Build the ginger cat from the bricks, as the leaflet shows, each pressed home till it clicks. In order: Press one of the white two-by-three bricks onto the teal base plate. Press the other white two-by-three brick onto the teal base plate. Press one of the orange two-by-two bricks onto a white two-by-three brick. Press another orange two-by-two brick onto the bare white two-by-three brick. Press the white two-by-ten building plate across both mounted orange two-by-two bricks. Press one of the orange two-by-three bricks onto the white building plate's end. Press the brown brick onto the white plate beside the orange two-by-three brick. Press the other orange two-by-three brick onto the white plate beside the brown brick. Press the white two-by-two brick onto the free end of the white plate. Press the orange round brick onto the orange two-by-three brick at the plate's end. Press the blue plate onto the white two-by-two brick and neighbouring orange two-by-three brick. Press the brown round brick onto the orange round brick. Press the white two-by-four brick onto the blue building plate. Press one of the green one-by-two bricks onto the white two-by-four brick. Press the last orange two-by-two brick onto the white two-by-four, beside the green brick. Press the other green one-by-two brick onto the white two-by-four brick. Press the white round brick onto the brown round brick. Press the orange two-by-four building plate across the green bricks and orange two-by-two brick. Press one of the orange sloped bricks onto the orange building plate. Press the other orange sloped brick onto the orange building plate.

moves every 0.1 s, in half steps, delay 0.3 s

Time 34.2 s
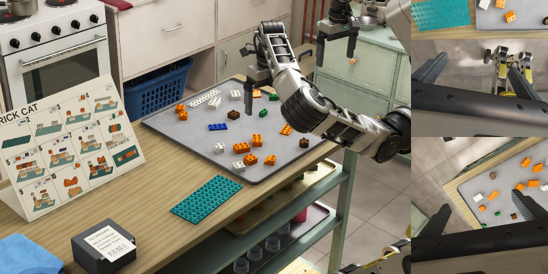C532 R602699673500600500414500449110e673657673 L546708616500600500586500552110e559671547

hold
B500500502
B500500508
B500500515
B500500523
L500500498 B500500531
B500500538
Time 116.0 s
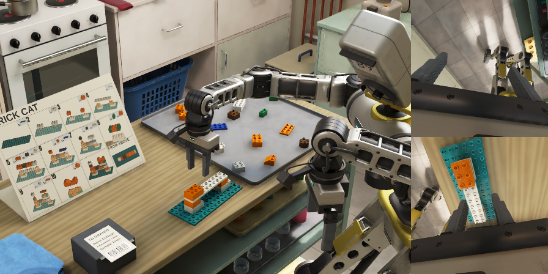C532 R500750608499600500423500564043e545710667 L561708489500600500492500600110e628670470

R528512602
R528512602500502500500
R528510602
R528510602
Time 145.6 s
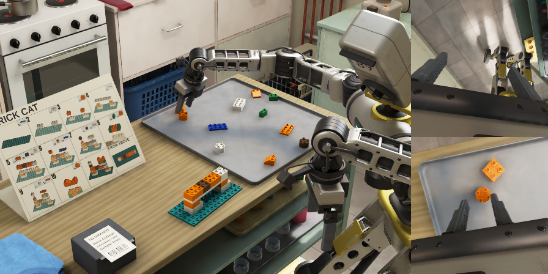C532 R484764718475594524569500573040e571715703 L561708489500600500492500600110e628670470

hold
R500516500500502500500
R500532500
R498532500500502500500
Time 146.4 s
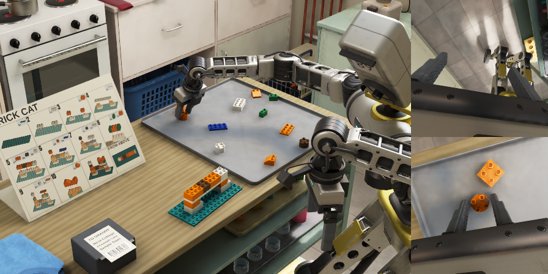C532 R484772719475593525571500570040e570717702 L561708489500600500492500600110e628670470

hold
R500500500500500500460
hold
hold
hold
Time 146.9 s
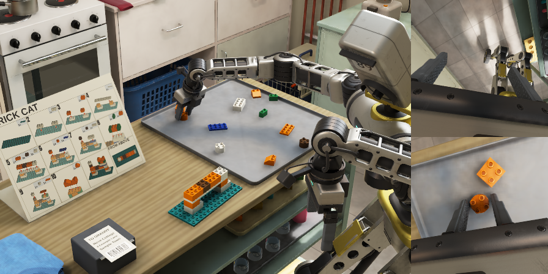C532 R484772719475593525571500570037e570718702 L561708489500600500492500600110e628670470

R500490500
R500474500
R501458488500496500500
R500448468500490500500
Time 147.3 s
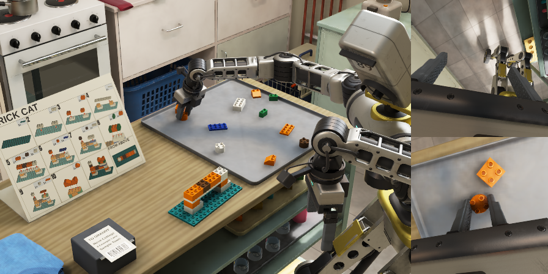C532 R484772719475593525571500570030e570717702 L561708489500600500492500600110e628670470

R501454444500482500500
R503468416500474500500e508486508
R504480400500470500500e508488506
R504486396500468500500
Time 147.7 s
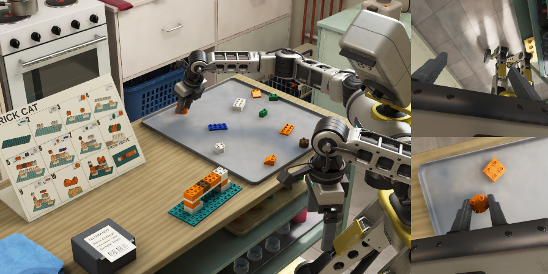C532 R484762712473593523565500576030e571714704 L561708489500600500492500600110e628670470

R504488394500466498500
R503488392500466498500
R504486394498468500500
R504486394498468500500
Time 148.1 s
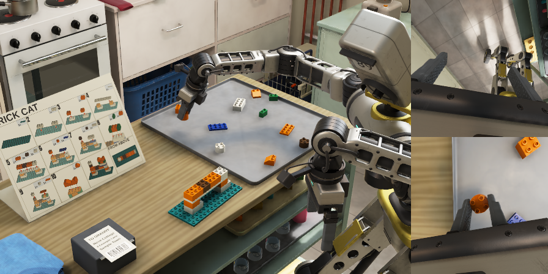C532 R486758690468593517545499589030e572713704 L561708489500600500492500600110e628670470

R504486394500468500500
R504486394500466500500
R506486393500466500500
R506486395500468500500e466488470
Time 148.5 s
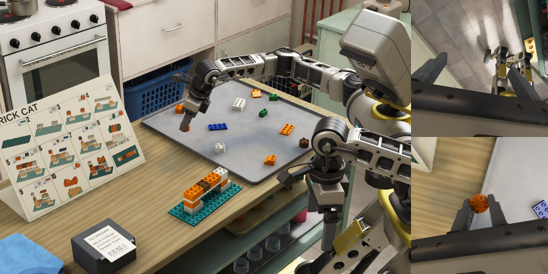C532 R487755666465593508522500598030e567713700 L561708489500600500492500600110e628670470

R506486393498468500500e464488464
R506486393498468498500
R506488393500468498500
R506488395500466500500
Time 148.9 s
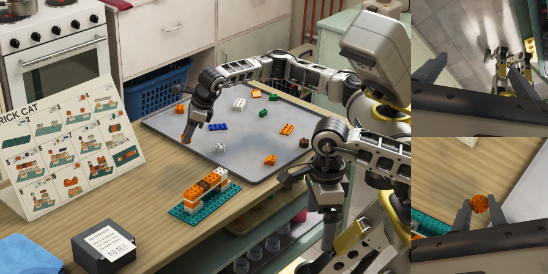C532 R489752642464593499497500600030e560711693 L561708489500600500492500600110e628670470

R506488393498466502500
R506490393498468500500
R506494393500468500500
R506496395500468500500
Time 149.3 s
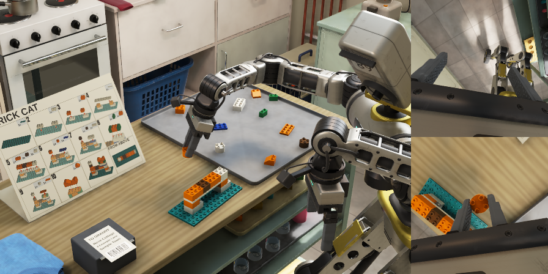C532 R491749619466593490472500596030e552711682 L561708489500600500492500600110e628670470

R506502407500472500500
R506508426500476500500
R503516448498482500500
R502522468498490500500
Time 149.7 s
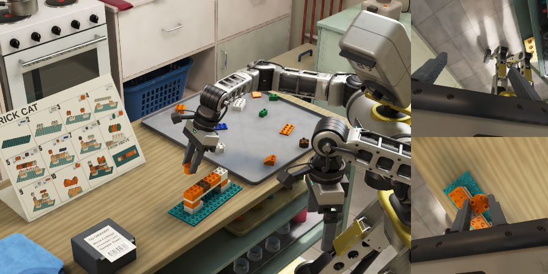C532 R493748597469594483450500587030e545710668 L561708489500600500492500600110e628670470

R501520484
R502508494500498502500
hold
R500500502500500500500
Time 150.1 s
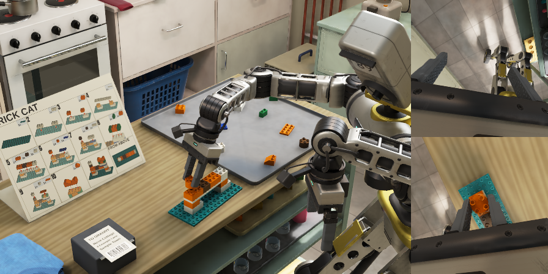C532 R493752588471594479442500582030e543712662 L561708489500600500492500600110e628670470

hold
R500504500
R500510498500502500500
R502512498
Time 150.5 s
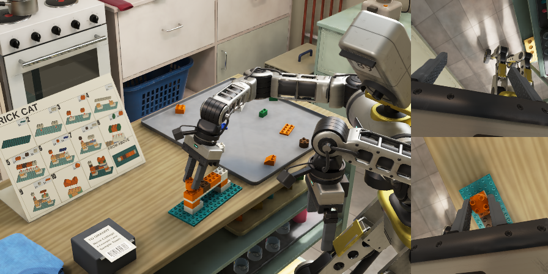C532 R494752588471593479442500581030e543712663 L561708489500600500492500600110e628670470

hold
hold
hold
hold
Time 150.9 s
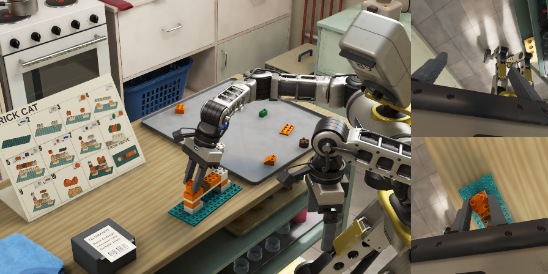C532 R494754588471593479443500582030e543713663 L561708489500600500492500600110e628670470

R500502498
R500506498
R500508500
R500510502
R500514502
R500520502
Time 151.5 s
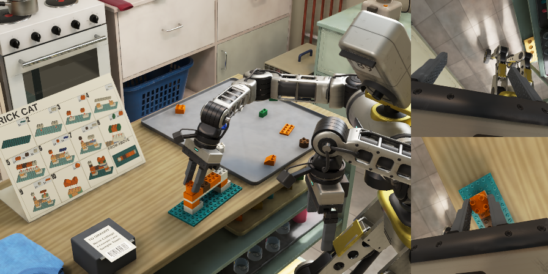C532 R494755588470593479443500582030e543714662 L561708489500600500492500600110e628670470

R500524502
R500528502
R500528504
R500534504
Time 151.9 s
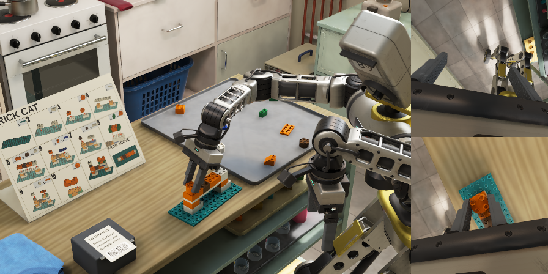C532 R494755588470593479443500582030e544714663 L561708489500600500492500600110e628670470

R500540504
R500544504
R502548504
hold
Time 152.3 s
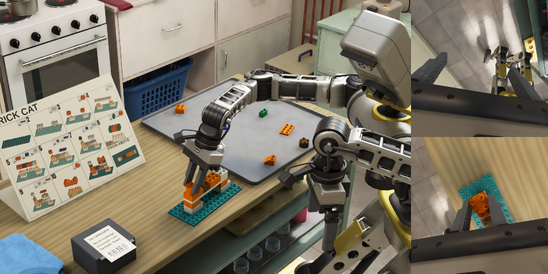C532 R494756588469592478443500582030e544715663 L561708489500600500492500600110e628670470

hold
R500526504
R500506502506502494510
R500502500504502494500
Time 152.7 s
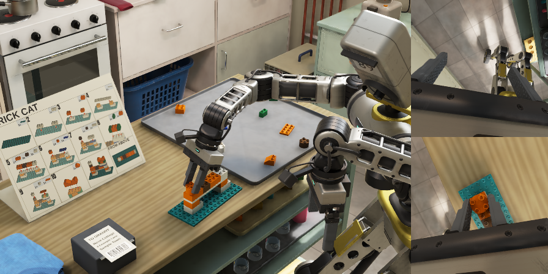C532 R494756588468592478443500582030e544715664 L561708489500600500492500600110e628670470

R500500500502500496500
hold
R500494500
R500480500
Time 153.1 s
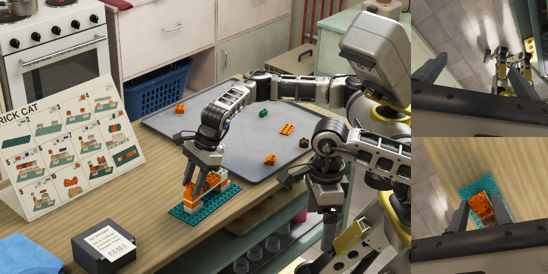C532 R494756588471593480443500582040e543714662 L561708489500600500492500600110e628670470

R500464504
R505454524502502498500
R509454552502506496504
R517472579504510494500
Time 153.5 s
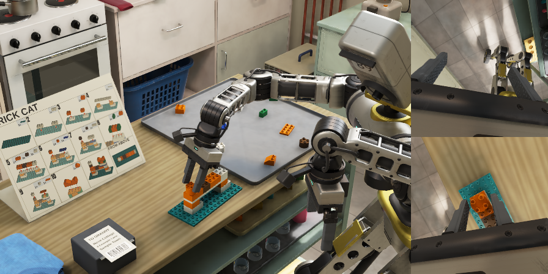C532 R494752588471593480443500582040e543712662 L561708489500600500492500600110e628670470

R520494601506512492500
R523508609505512490500
R523516609503512490500
R523520609504512492500e544502571
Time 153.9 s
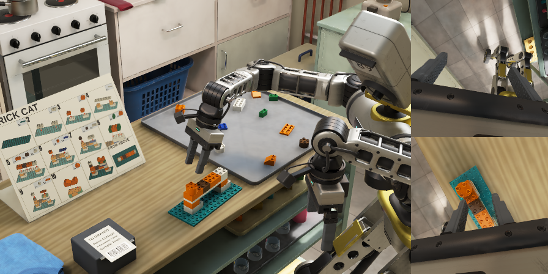C532 R497745604473595484449500586044e547709674 L561708489500600500492500600110e628670470

R523522609506512492500
R522522607505512490500
R522522607505512490500
R521520609503512490500
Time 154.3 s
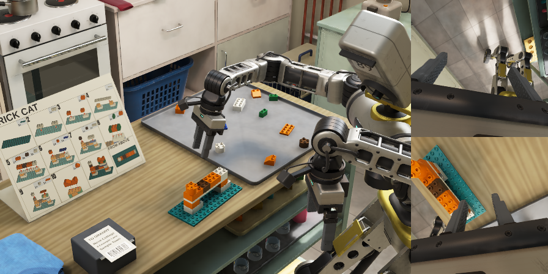C532 R501749628478597489457500590044e557710690 L561708489500600500492500600110e628670470

R522520607503512490500
R522520607503512490500
R522520607503512490500
R522520607503512490500
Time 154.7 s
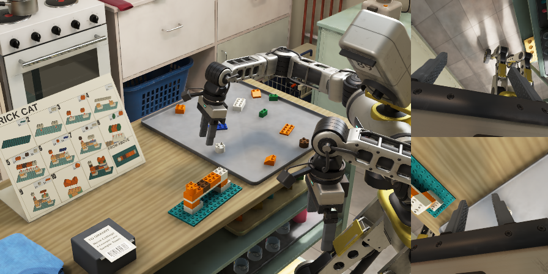C532 R506754652485599494465501594044e568712701 L561708489500600500492500600110e628670470

R522520607503512490500
R522520607503512490500
R522520605504512492500
R520520597504512492500
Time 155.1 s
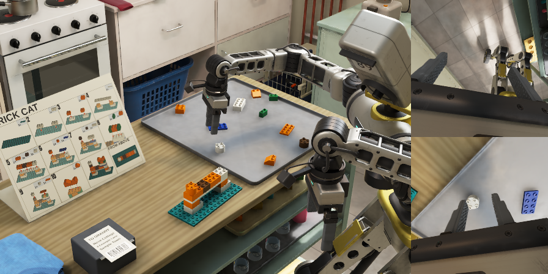C532 R510758676492600497474501597044e579712708 L561708489500600500492500600110e628670470

R517520583504510492500
R513524557502506494500
R508526536502504496500
R503516518
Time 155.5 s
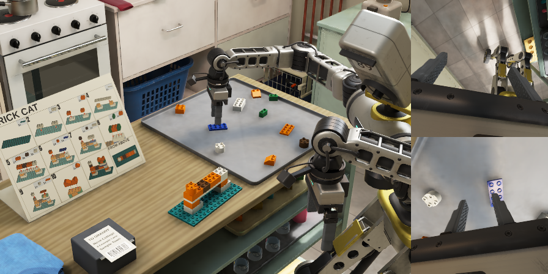C532 R514762697499600500482500598044e585713712 L561708489500600500492500600110e628670470

hold
hold
hold
R500522500500500502500
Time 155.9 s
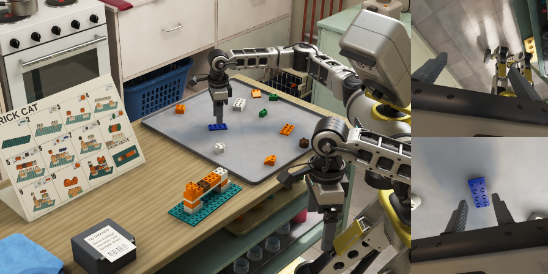C532 R515766702501600500484500599044e586713712 L561708489500600500492500600110e628670470

R498544500
R500542500
R500526498
R500512500
hold
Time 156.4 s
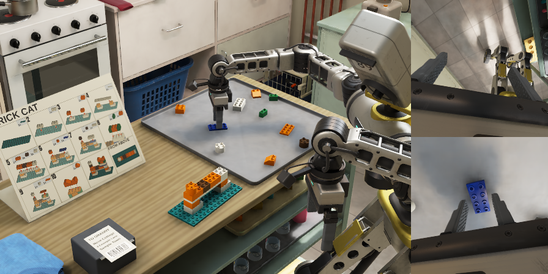C532 R515773702500600500484500599044e586715712 L561708489500600500492500600110e628670470

hold
hold
R500498500500500500460
R500498500500500500460
R500500500500500500460
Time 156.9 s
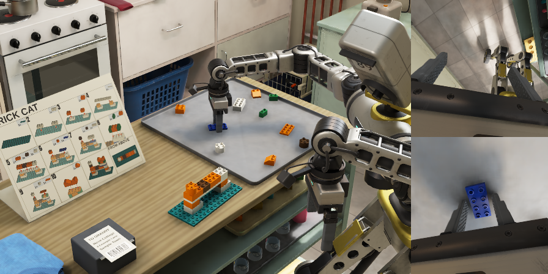C532 R515774702500600500484500599044e586715712 L561708489500600500492500600110e628670470

hold
R500490500
R500474500
R499458490500498500500e500482502
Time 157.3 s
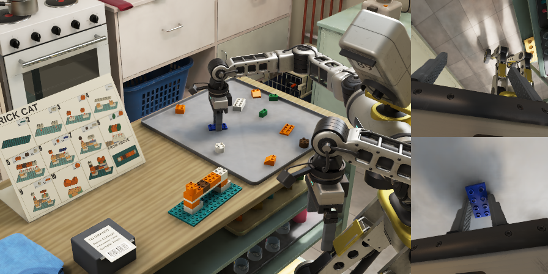C532 R515774702500600500484500599030e586715712 L561708489500600500492500600110e628670470

R498448472500494500500e496484498
R497450446500488500500e486492495
R497466418500482498500e477494491
R494474402500478500500e469496486
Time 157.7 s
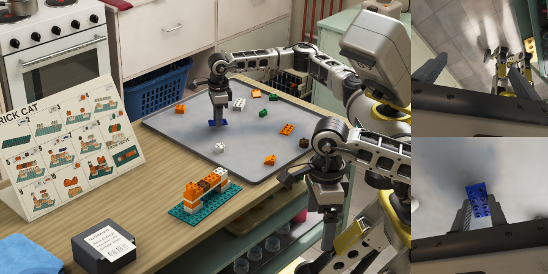C532 R515766700499600500482500598030e586712712 L561708489500600500492500600110e628670470

R494478396498476500500
R496480398498478500500
R496482398500478500500
R494480396500476500500
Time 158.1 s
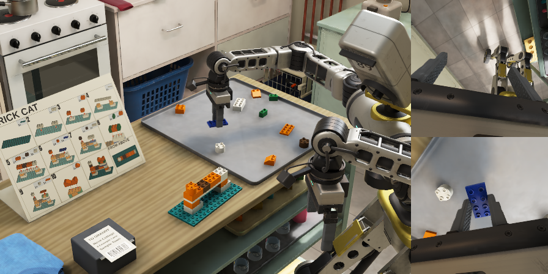C532 R514759679500600500467500594030e580712709 L561708489500600500492500600110e628670470

R494480396498476500500
R494480398500478500500
R494480398500478500500
R494482396500476498500
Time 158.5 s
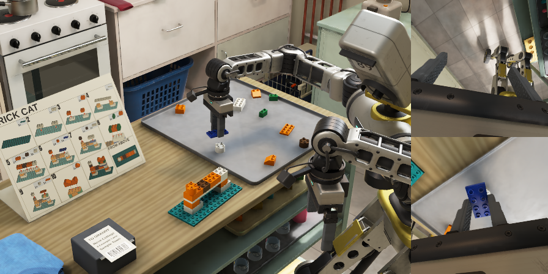C532 R514755657499600500451500587030e569712702 L561708489500600500492500600110e628670470

R496484398500476498500e444488443
R494488398498478500500e452486439
R494494400498478502500
R495500410500480500500
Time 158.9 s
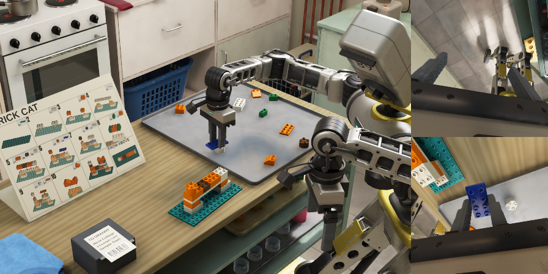C532 R513751634500600501436500577030e557710689 L561708489500600500492500600110e628670470

R496508426500484500500
R497516448498488500500
R498522468498492500500
R499518484
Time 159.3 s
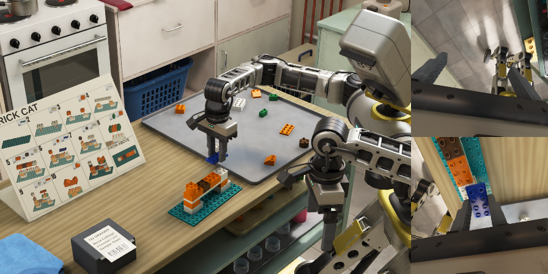C532 R512751614500600500425500567030e548709676 L561708488500600500492500600110e628670470

R500508494
hold
hold
R502510500
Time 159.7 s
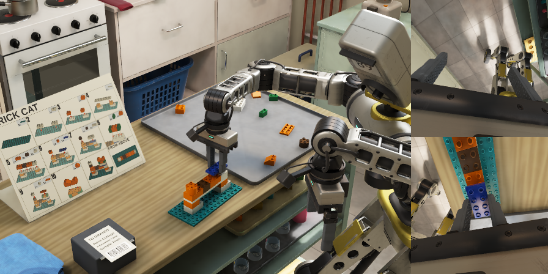C532 R512754610500600500423500564030e547710672 L561708489500600500492500600110e628670470

R502516500500498500500
R500512502
hold
hold
hold
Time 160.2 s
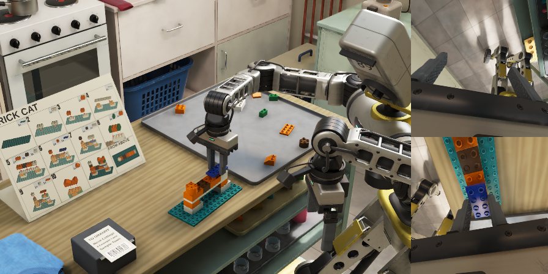C532 R512756610500600500423500563030e547712673 L561708489500600500492500600110e628670470

hold
R500502498
R500504498
R500508500
R500512502
R500516502
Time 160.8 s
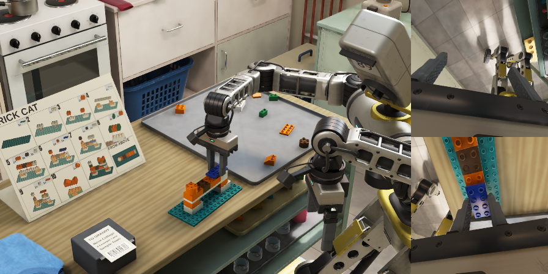C532 R512757610500600500423500563030e547712673 L561708489500600500492500600110e628670470

R500522502
R502528502
R502532502
R502538504
R502542504
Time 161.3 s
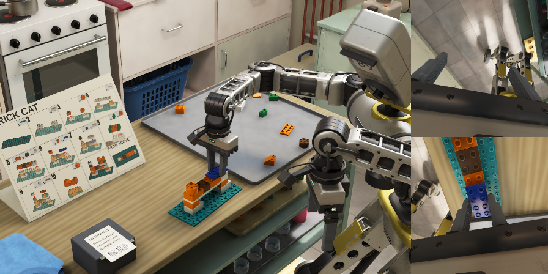C532 R512757610499600499422500563030e547712673 L561708489500600500492500600110e628670470

R502544504
R502550504
R502552506
R502554506
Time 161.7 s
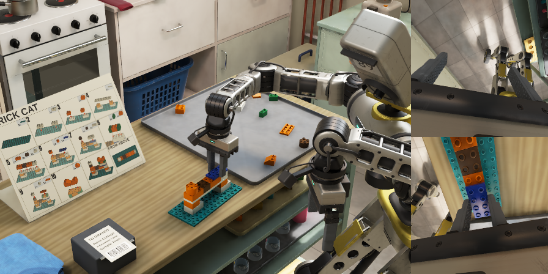C532 R512757610498600499423499563030e547713673 L561708488500600500492500600110e628670470

R502554506504500496500
hold
hold
R502528502
